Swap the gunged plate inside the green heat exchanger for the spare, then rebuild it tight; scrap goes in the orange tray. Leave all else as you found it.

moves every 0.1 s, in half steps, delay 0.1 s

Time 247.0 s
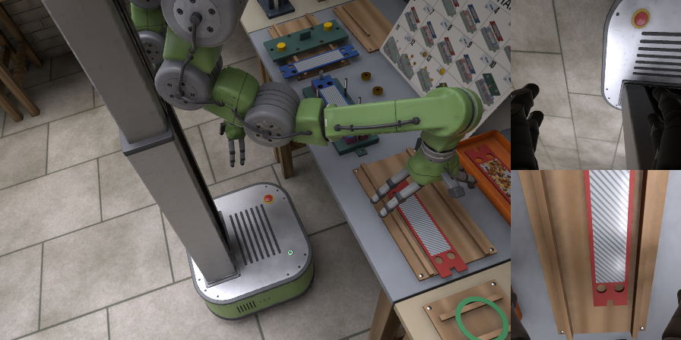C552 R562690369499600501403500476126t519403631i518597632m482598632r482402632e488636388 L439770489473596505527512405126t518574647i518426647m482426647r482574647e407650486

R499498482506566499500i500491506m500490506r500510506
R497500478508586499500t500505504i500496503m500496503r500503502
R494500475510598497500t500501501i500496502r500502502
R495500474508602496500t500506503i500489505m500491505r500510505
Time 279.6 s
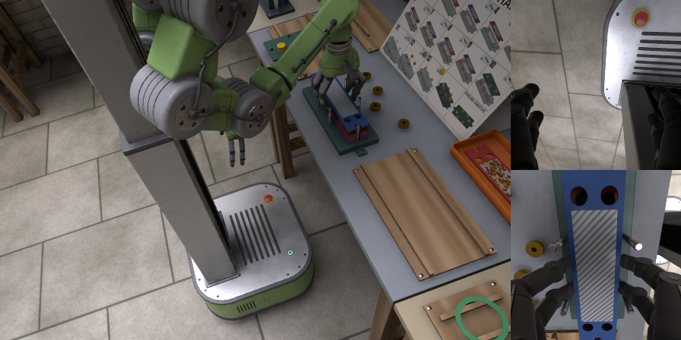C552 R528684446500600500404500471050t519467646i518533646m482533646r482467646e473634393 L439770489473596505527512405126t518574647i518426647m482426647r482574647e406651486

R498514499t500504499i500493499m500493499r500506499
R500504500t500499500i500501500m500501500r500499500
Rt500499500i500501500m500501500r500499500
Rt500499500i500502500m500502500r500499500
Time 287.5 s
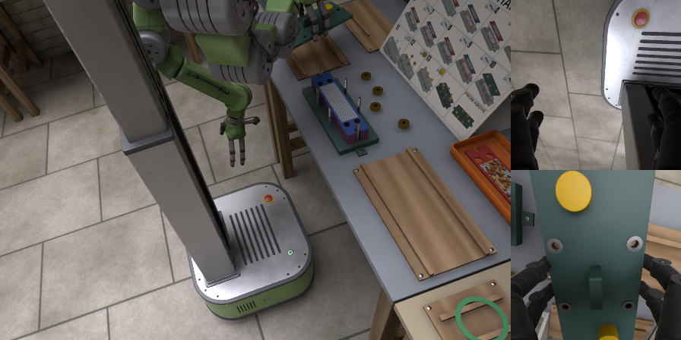C552 R516674513500600501445499584097t519444647i518556647m482556647r482444647e490630442 L439770490473596505527512405126t518574647i518426647m482426647r482574647e406651486

R513496431498464499500
R511496430498462499500
R512494429498462499500
R512494429497462500500
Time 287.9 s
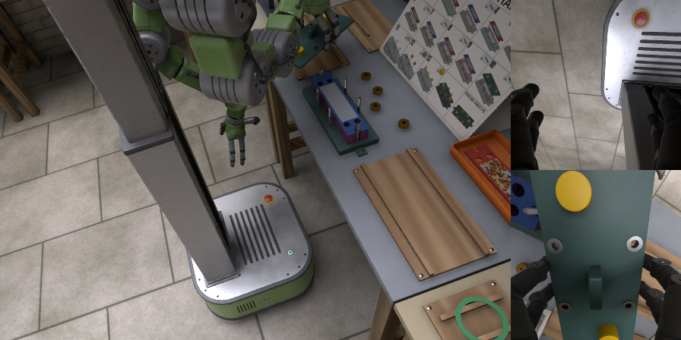C552 R518674499500600501425500566097t519444647i518556647m482556647r482444647e489634431 L439770490473596505527512405126t518574647i518426647m482426647r482574647e406651486

R512496429499462502500
R511496430499462502500
R511496430498464499500
R511496430498464499500
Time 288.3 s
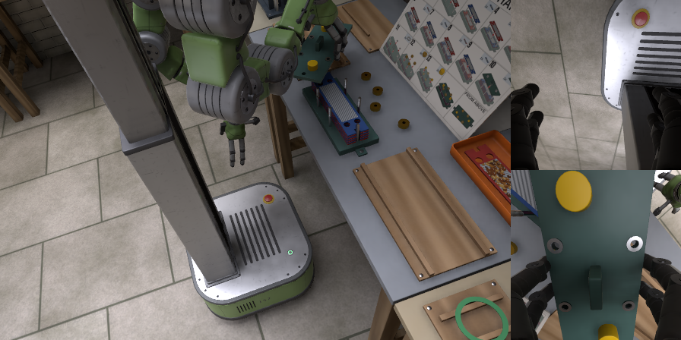C552 R521674485499600501410499543097t519444647i518556647m482556647r482444647e486634419 L439770490473596505527512405126t518574647i518426647m482426647r482574647e406651486

R512496429498462499500
R513496431498462499500
R511496430497462500500
R511496430497464500500
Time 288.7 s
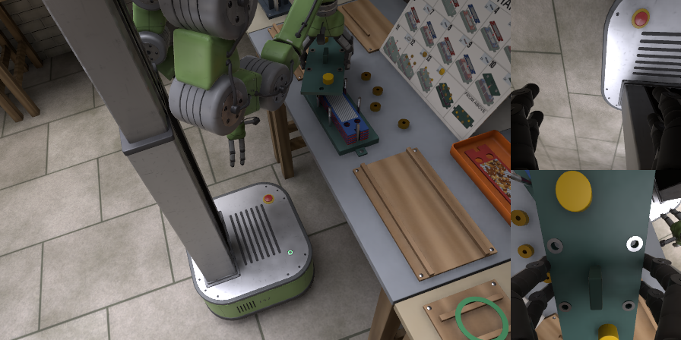C552 R524674469500600501401500514097t519444647i518556647m482556647r482444647e482634406 L439770490473596505527512405126t518574647i518426647m482426647r482574647e406651486

R511496430498464499500
R513496431500464500500
R512496436499466502500
R510496445498470499500
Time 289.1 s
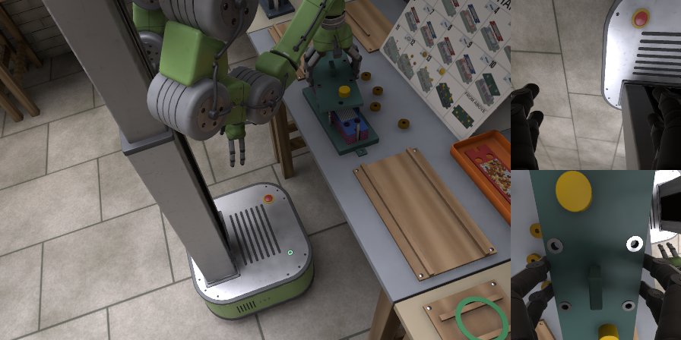C552 R526674456500600501400500491097t519444647i518556647m482556647r482444647e478632399 L439770489473596505527512405126t518574647i518426647m482426647r482574647e406651486

R507496455498476499500
R503502470498484499500
R502506481498490499500
hold
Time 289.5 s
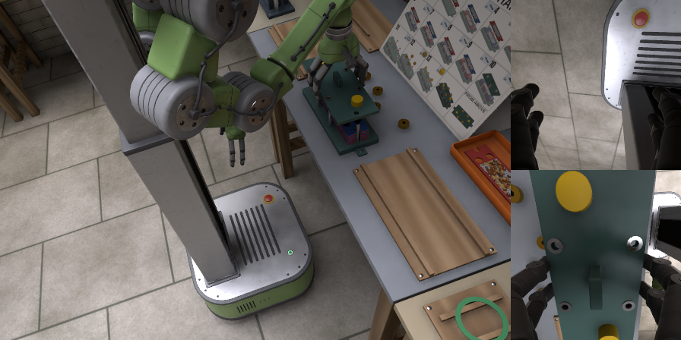C552 R528674447500600501404500474097t519444647i518556647m482556647r482444647e474631394 L439770489473596505527512405126t518574647i518426647m482426647r482574647e406651486

R500498497
hold
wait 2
R500498500
R500504500
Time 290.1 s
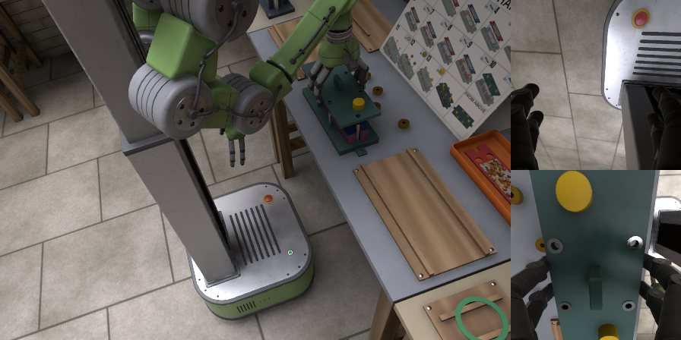C552 R528675446500600500404500472097t519444647i518556647m482556647r482444647e474632394 L439770489473596505527512405126t518574647i518426647m482426647r482574647e406651486

R500510500e498500499
R497514500e497502498
R498516499e497504498
R498518499
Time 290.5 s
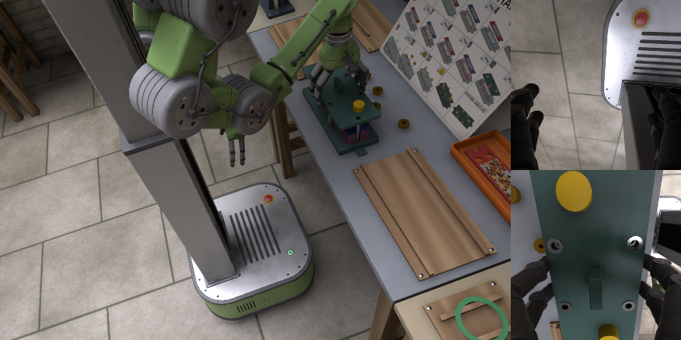C552 R528678446500600500404500472097t519444647i518556647m482556647r482444647e474632394 L439770489473596505527512405126t518574647i518426647m482426647r482574647e407651486

R498516499
R498518499
R498516499
R500518500t500538496i500443489m500443488r500556488
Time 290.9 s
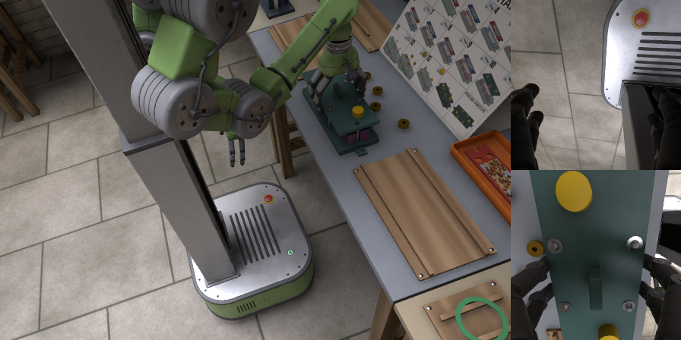C552 R528683446500600500404500472097t519444647i518556647m482556647r482444647e473634393 L439770489473596505527512405126t518574647i518426647m482426647r482574647e406651486

R500510500t500513501i500480501m500479501r500520501
R498502499t500499500i500501500m500501500r500499500
Rt500499500i500501500m500501500r500499500
Rt500499500i500501500m500501500r500499500
